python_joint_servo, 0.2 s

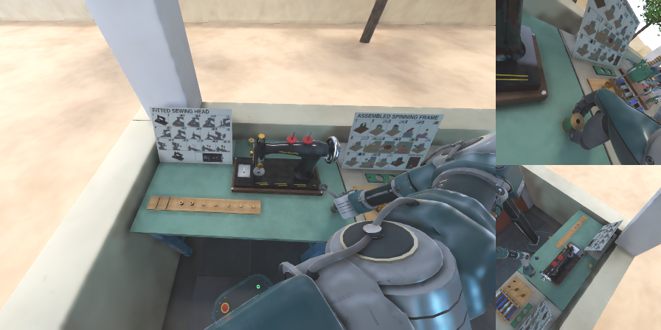R joints 41 84 -114 97 8 -48 154, 220 -552 36, 0 0 -100, 26 -96 0, 26, tips 15 26 124, 24 67 125, 6 67 125, -10 40 64, -21 39 58. Torso joints 841. Base. Head -27 53. Camera 117 -41 794, 53 -27 -80, -46 -89 0
arm.servo_j([0.715, 1.472, -1.993, 1.697, 0.141, -0.841, 2.694])
arm.gripper.move(0.026)
arm.move_thumb(0.015, 0.026, 0.124)
arm.move_index(0.024, 0.067, 0.125)
arm.move_middle(0.006, 0.067, 0.125)
arm.move_ring(-0.010, 0.040, 0.064)
arm.move_little(-0.021, 0.039, 0.058)
torso.move(0.841)
base.move(0.000, 0.000, 0.000)
head.move(-0.475, 0.926)

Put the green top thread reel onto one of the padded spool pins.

arm.gripper.move(0.011)
arm.move_thumb(0.016, 0.038, 0.121)
arm.move_index(0.023, 0.060, 0.123)
arm.move_middle(0.006, 0.061, 0.123)
arm.move_ring(-0.010, 0.040, 0.061)
arm.move_little(-0.021, 0.039, 0.056)
